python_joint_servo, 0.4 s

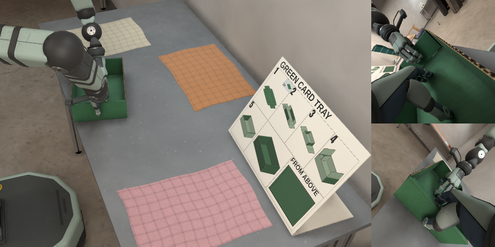R joints 101 36 30 111 -1 -3 -106, 394 -110 39, 1 3 -100, 18 98 3, 31, tips 13 20 104, 18 63 105, 3 64 105, -11 62 102. L joints 102 -1 5 93 -34 -6 -86, 418 34 13, 2 -3 -100, 4 100 -3, 81, tips 13 11 102, 18 -89 104, 3 -90 105, -11 -90 102. Torso joints 793. Base. Camera 307 -1219 982, 25 69 -68, 95 -32 2
right.servo_j([1.766, 0.635, 0.531, 1.936, -0.012, -0.046, -1.851])
right.gripper.move(0.031)
right.move_thumb(0.013, 0.020, 0.104)
right.move_index(0.018, 0.063, 0.105)
right.move_middle(0.003, 0.064, 0.105)
right.move_ring(-0.011, 0.062, 0.102)
left.servo_j([1.772, -0.024, 0.092, 1.631, -0.598, -0.101, -1.499])
left.gripper.move(0.081)
left.move_thumb(0.013, 0.011, 0.102)
left.move_index(0.018, -0.089, 0.104)
left.move_middle(0.003, -0.090, 0.105)
left.move_ring(-0.011, -0.090, 0.102)
torso.move(0.793)
base.move(0.000, 0.000, 0.000)

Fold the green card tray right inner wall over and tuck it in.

right.servo_j([1.771, 0.646, 0.523, 1.937, -0.012, -0.053, -1.857])
right.gripper.move(0.010)
right.move_thumb(0.013, 0.026, 0.104)
right.move_index(0.017, 0.058, 0.105)
right.move_middle(0.003, 0.060, 0.105)
right.move_ring(-0.011, 0.061, 0.102)
left.servo_j([1.741, -0.022, 0.089, 1.605, -0.594, -0.106, -1.502])
left.gripper.move(0.073)
left.move_thumb(0.012, 0.005, 0.103)
left.move_middle(0.003, -0.081, 0.107)
left.move_ring(-0.010, -0.089, 0.102)
